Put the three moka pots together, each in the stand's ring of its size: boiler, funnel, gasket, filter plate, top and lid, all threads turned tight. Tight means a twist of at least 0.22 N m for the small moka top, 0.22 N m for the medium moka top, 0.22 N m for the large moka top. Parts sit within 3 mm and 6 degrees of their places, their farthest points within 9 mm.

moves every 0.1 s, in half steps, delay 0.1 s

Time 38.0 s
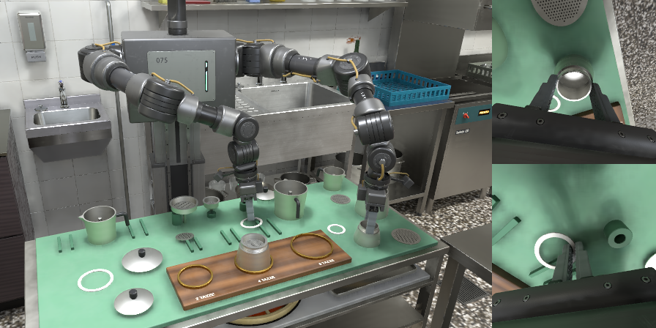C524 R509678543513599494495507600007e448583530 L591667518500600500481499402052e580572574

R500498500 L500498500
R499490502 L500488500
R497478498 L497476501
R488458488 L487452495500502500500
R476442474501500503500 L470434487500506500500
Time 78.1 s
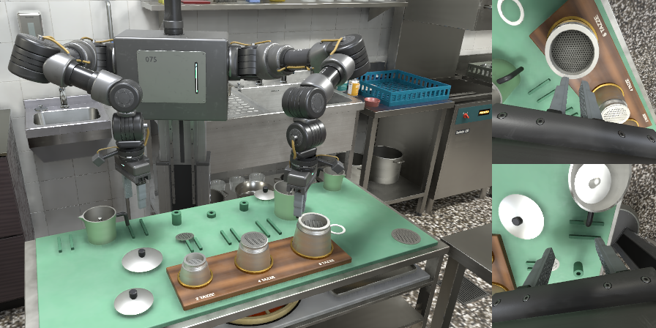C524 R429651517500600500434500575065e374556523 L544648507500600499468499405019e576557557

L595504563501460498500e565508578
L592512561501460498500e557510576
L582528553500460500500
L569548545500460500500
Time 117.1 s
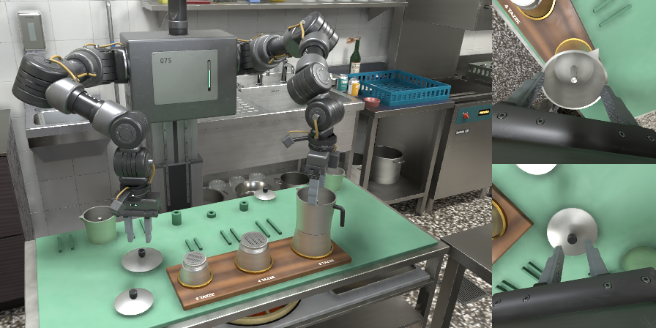C524 R438662488500600500400500503034e386565501 L549634503500600500535500594091e550545564

hold
L503530499
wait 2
R506510494 L503526499
R506518494 L503520499
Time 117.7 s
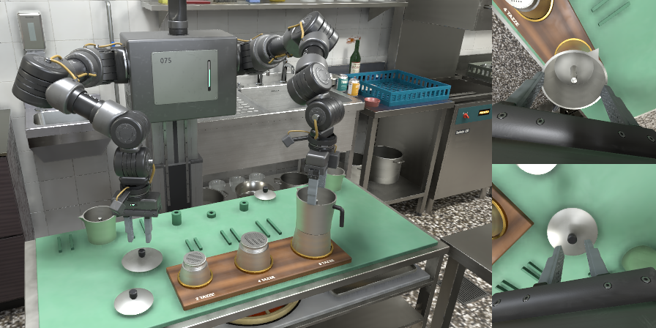C524 R438662488500600500400500503034e386565501 L549634503500600500537500593091e549545564

R506532494 L503516499
R506542494 L503510499
R505544496 L503506499
R504538498 L503502499
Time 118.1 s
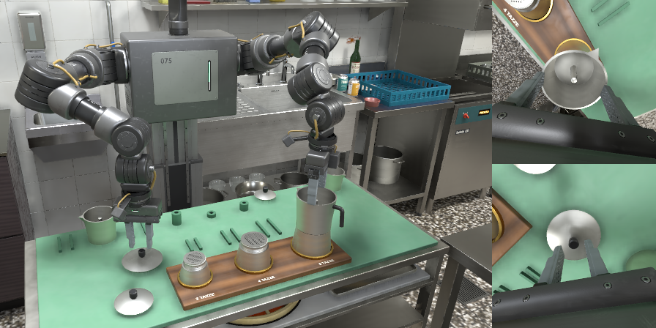C524 R438669487500600500400500504034e387570500 L549634503500600500538500593091e550544564

R503524499 L502496501
R501514498500500500474 L502492501
hold
R499502502
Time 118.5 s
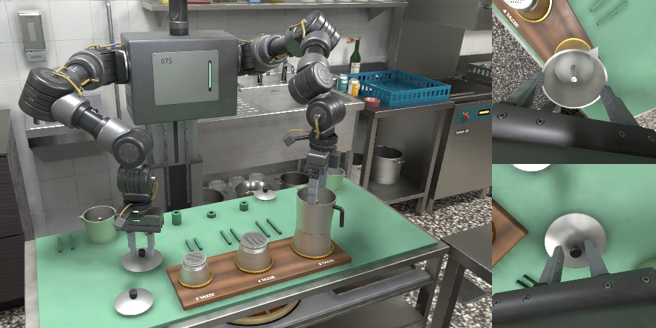C524 R439673487500600500400500503034e388572500 L550633503500600501539500592091e549543564

hold
hold
hold
R500498500 L500500500
R500490500 L499494502500492500500
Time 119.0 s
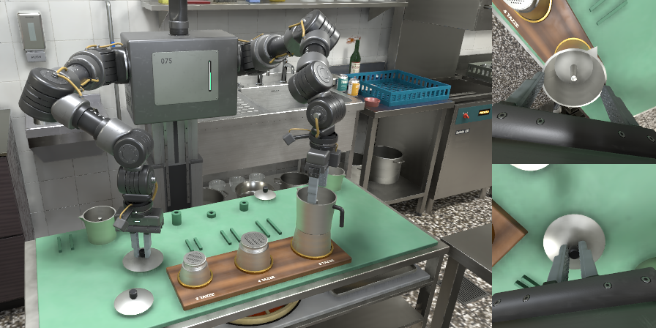C524 R439673487500600500400500503017e388572500 L550633503500600501539500592091e549543564

R501476498500504500500 L499486506500480500500
R508452498500510500500 L500480519498458499500
R517430494500514500500e507452504 L501478533500436500500
R533414487500520500500e522444506 L501482549500418500500
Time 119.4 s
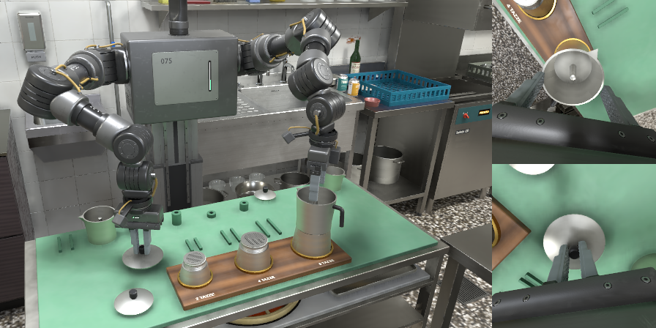C524 R439667486500600500400500508017e388567500 L550631505500600500522500598091e553541567

R549408480500522500500 L499490560500410500500
R562412474502524501500 L500498567501406498500
R569418469502524501500 L499502569500408500500
R576424466500526500500 L499504569500406500500
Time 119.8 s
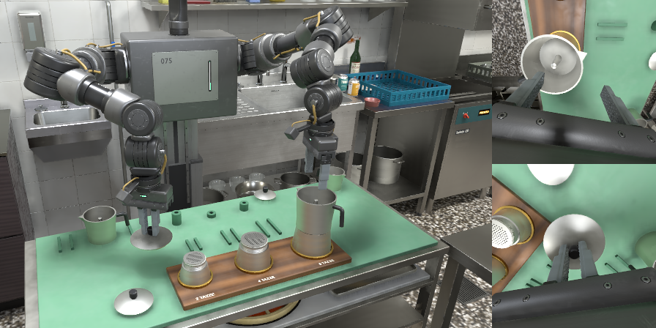C524 R449650482500600501402500522017e398558502 L549629516500600500463500593091e565541575

R579424465498526499500e591450526 L499506569500406500500
R580426466499524502500e601452534 L498512566502406501500e539500540
R581426465499524502500e609464539 L498520562502406501500e532502535
R578434467500522500500e613482544 L498532550500404500500
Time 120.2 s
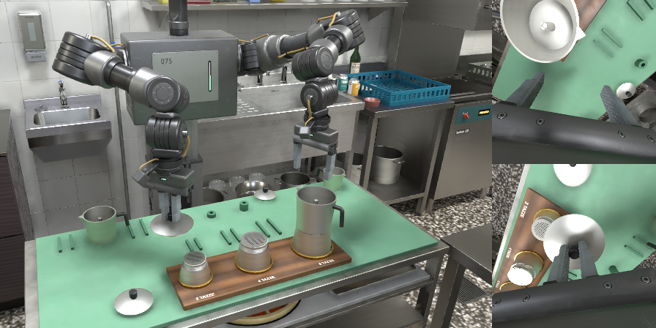C524 R464635475500600501408499538017e417550508 L549630529500600500416500554091e574542583

R570444467498520499500e610490549 L498546538500406500500
R554456472498516499500e592496545 L499558530500406500500
R537470480498512499500 L499564525502406501500
R517486491 L499564521502408501500
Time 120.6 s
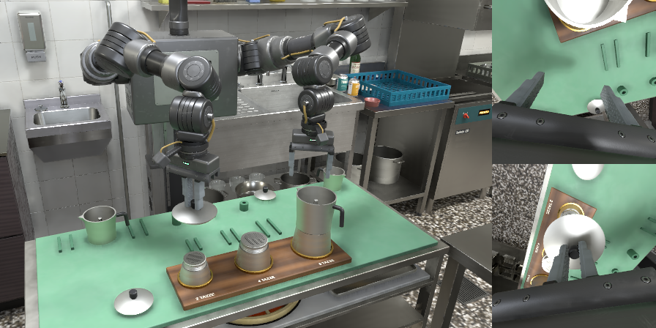C524 R477625470500600501413500549017e435549517 L549640536500600500400500494091e579550585

R504496498 L497558517500416500500
L497546512501434498500
L498532511501454498500
L500516504500476500500
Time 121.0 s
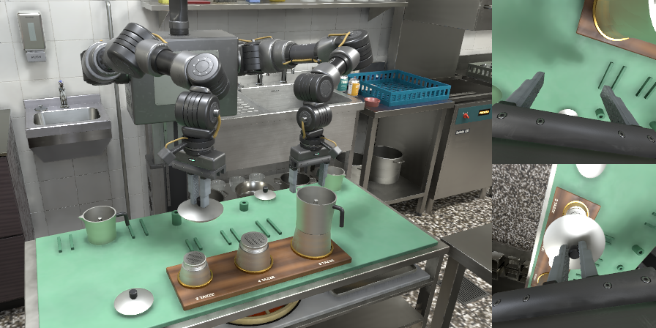C524 R478624469500600500414500551017e436549517 L549650539500600501416501446091e581559585

hold
hold
hold
hold
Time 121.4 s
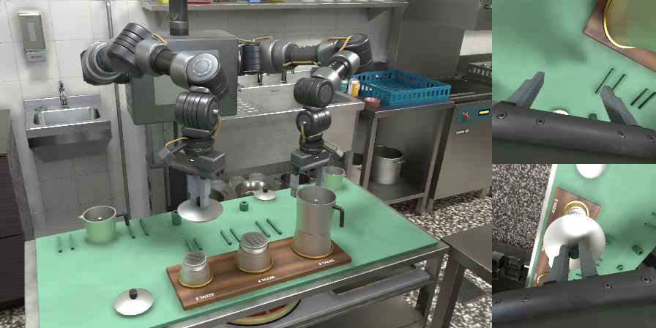C524 R478624469500600500414500551017e436549517 L549652540500600501420500440091e582559585

hold
B500500501
B500500508
B500500521
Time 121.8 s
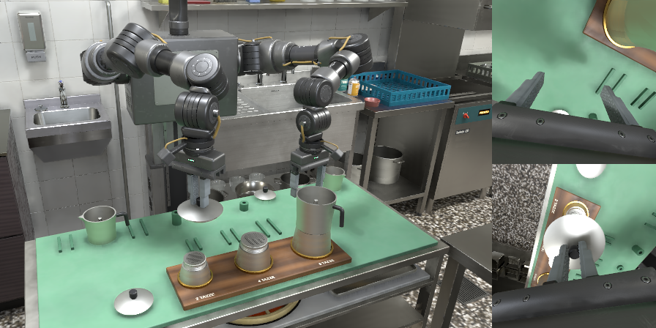C524 R479624469500600500414500550017e437549517 L549651540500600501420500439091e582559586

R503498502 L501500503 B500500538
R507498504 L504500505 B500500552
B500500563
R506498506499500502500 L504500505 B500500571
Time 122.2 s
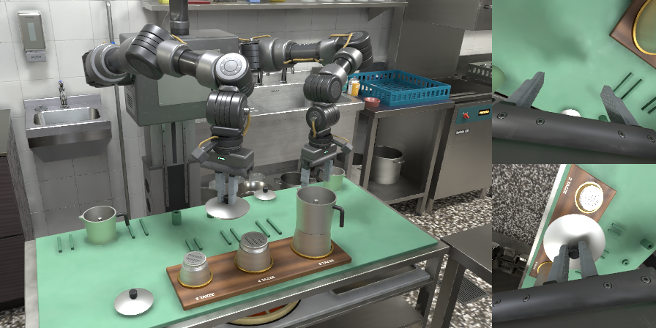C524 R501624476500600501408500538017e453549518 L561651556500600501429500429091e588559605

B500500575
B500500574
L499498502 B500500570
B500500563
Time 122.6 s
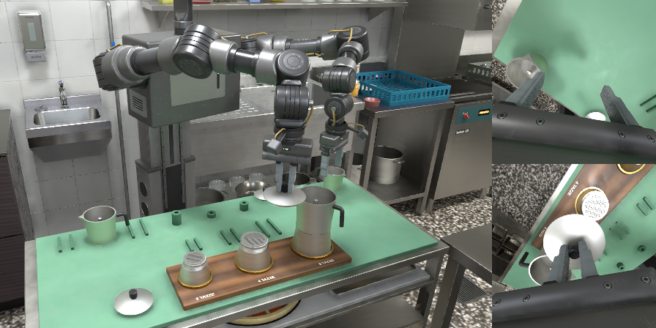C524 R534624493500600500402500518017e479549524 L576651584500600500446500416091e591559637

L498500499 B500500553
R498500496 B500500541
B500500525
R496500495 L498498496 B500500511
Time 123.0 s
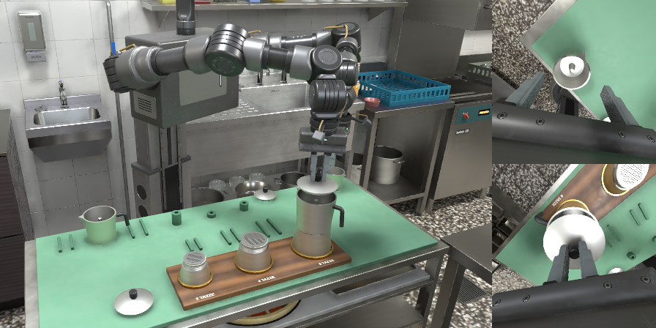C524 R552624505499600500400499505017e492549529 L581652601499600500457500410091e589559656

R494500494 L497498494
hold
hold
hold
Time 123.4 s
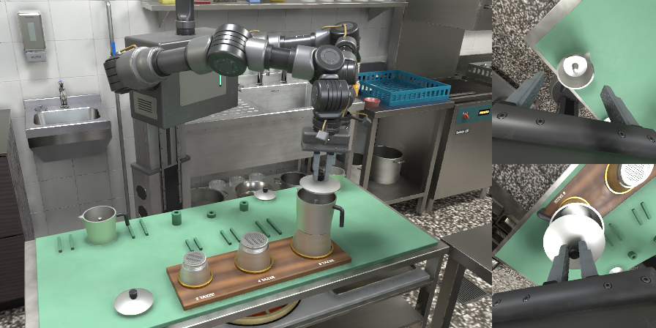C524 R551624505500600500400500505017e492549529 L581651600500600501457500410091e589559656

hold
R498504496 L500514500
R493510489 L499530497500502500500
R490522485 L498552496
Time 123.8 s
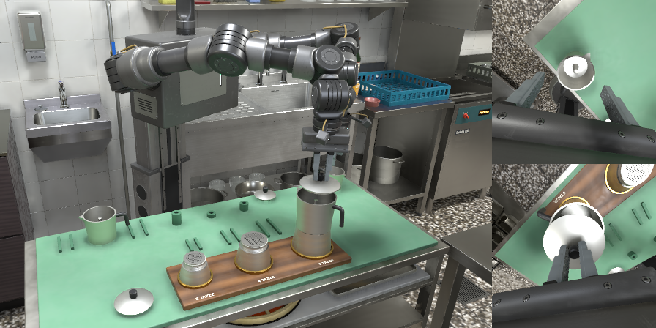C524 R551625504500600500400500505017e492550528 L581654601499600500457500410091e589561655

R492528486 L498566496498502499500
R495528492 L498566499
R498520496 L502554501
R499512502 L502534501
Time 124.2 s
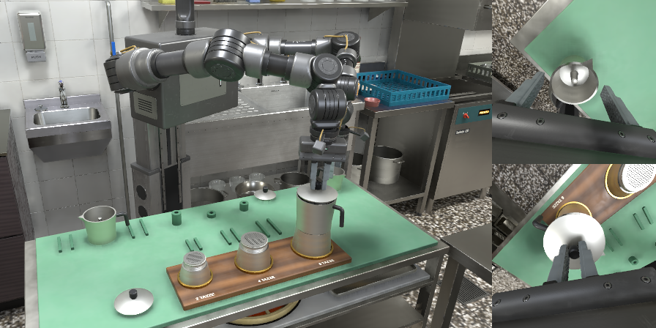C524 R550630502500600500400500505017e491552525 L581666600500600500456500410091e590569654

R499506502500500500513 L499518502500500500471
L498506499
L498502499
R500502500
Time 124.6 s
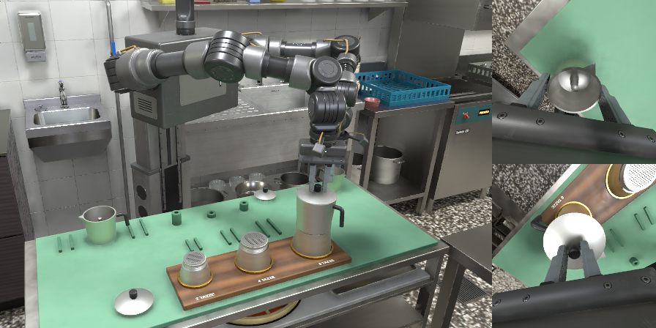C524 R550631502500600500400500505030e491553525 L581668600500600500456500410073e590571653

R500500500
R500492500500498500500 L500492500500494500500
R497480501498492499500 L500482500500486500500
R492468505498476499500 L501464498500468500500
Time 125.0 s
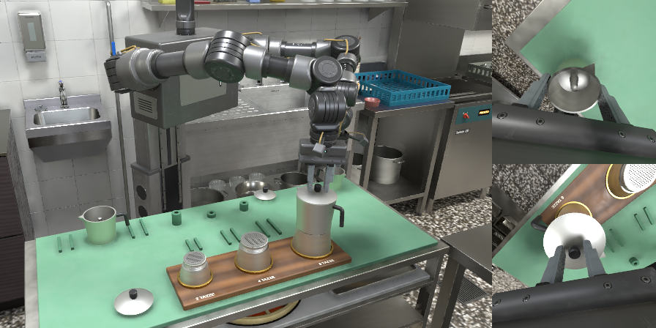C524 R550630502500600500400500503030e491552525 L581667600500600500460500409073e590570653

R484460511500456500540 L499452497500450500500
R472462520502432501540 L502440489500430500500e498466503
R458472531500416500540 L503438483500418500500e492448490
R447486538500410500540 L506440474501412498500e489450479
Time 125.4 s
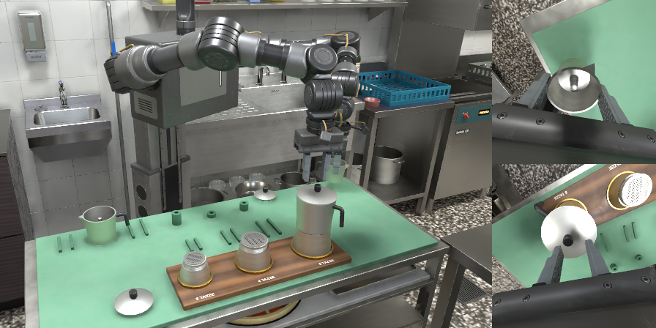C524 R545623506500600500407499464051e484542521 L582657598500600500500500400073e590564654

R440494543501408498540 L509442466501410498500e486450473
R439502545502406501539 L510444459500410500500e483456469
R440508546502408501500 L513448459500412500500e483462466
R439516548502406501500e459480476 L514450457500410500500e482460464
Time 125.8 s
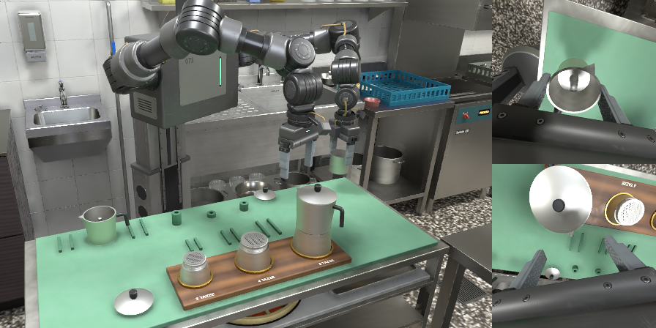C524 R534623514500600499446500416104e473533515 L584646591500600500557500418073e587555648

R443524545502408501500e463490471 L514450457500410500500e480466463
R445536542502408501500 L513450454500410500500e475460460
R451544536500406500500 L512448452500410500500e475466460
R456552532500408500500e491520481 L514450453500412500500e472464458
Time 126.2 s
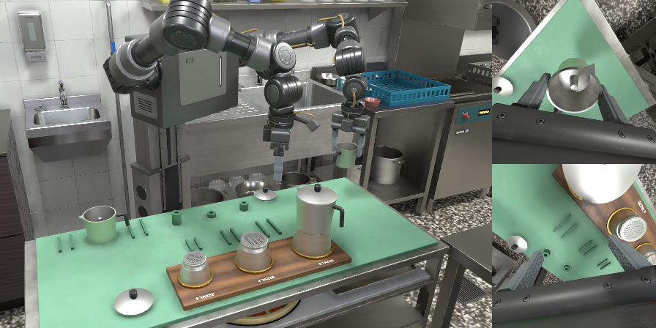C524 R523629523500600500506500400104e468531511 L586637582500600500594500465073e582548641

R465558528500408500500e497532477 L513452454500412500500e472470458
R470566524502408501500e506538482 L514454453500412500500e466468455
R474568520502408501500e509546480 L515454451500410500500e466476452
R475568518500410500500e511550481 L515454451500410500500e461476449
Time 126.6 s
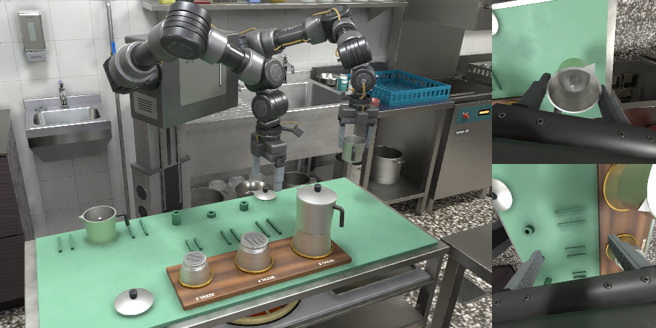C524 R517642527500600500563500422104e469538507 L589628573500600500597500524073e576543632

R478564517500418500500e508552482 L512454452498412499500e463484448
R480552514500434500500e507546483 L513454450499412497500e455484443
R488534509500456500500e503534488 L514454453501412498500e453494437
R492516505500476500500 L515456451500414500500e447502429
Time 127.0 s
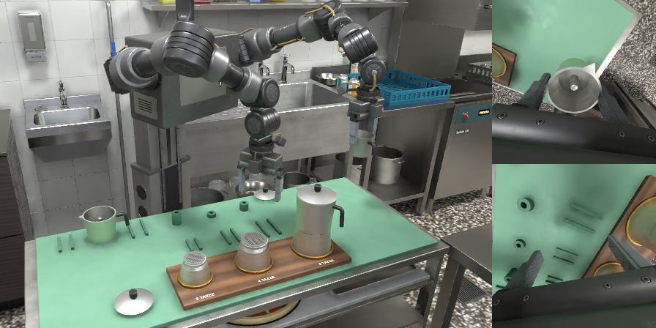C524 R513652530500600500591500458104e470547504 L592619564500600500567500574073e567540621

L512462456500420500500e447512432
L510470464498438499500e453510442
L507478476498458499500e464508458
L504488489e482506480
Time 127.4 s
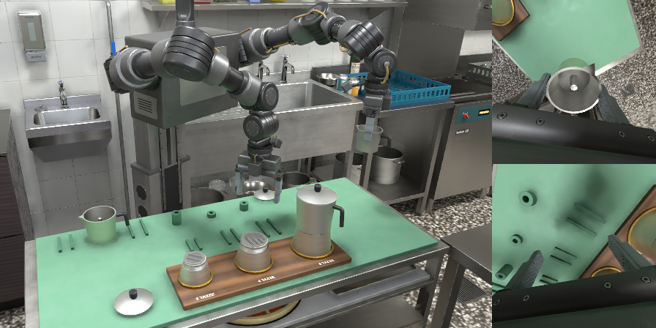C524 R513653530500600500592500462104e470547504 L594613556500600500529500596073e558542610

L501496498500494500500e492502490
hold
hold
hold
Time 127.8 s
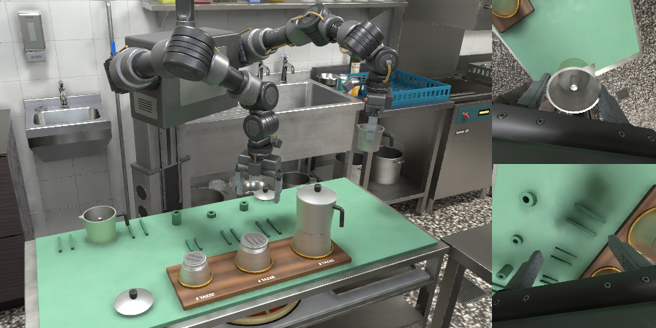C524 R513653530500600500592500461104e470547504 L594612556500600500527500596073e557542608

R500500500 B500500498
L500498500 B500500491
B500500480
L497498498 B500500468
R495500497 B500500457
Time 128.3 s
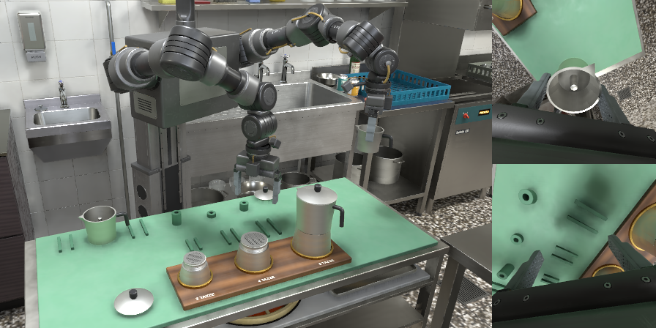C524 R510653528500600500591500458104e464547503 L592612551500600500530501595073e556542603

L494498494 B500500448
B500500441
B500500434
L499498502 B500500427
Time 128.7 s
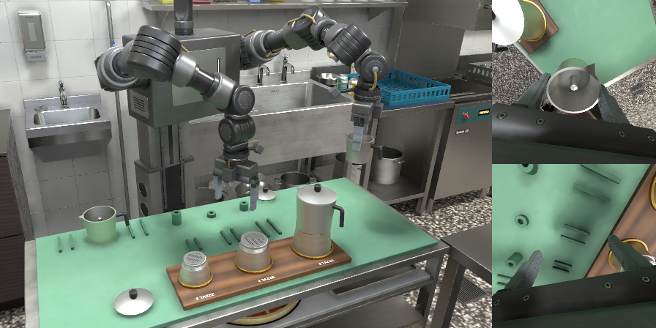C524 R492653519500600500583500445104e441547501 L576612528500600500545500589073e548543584

R497498501 L497498501 B500500422
R496498500500502500500 B500500418
B500500418
B500500417
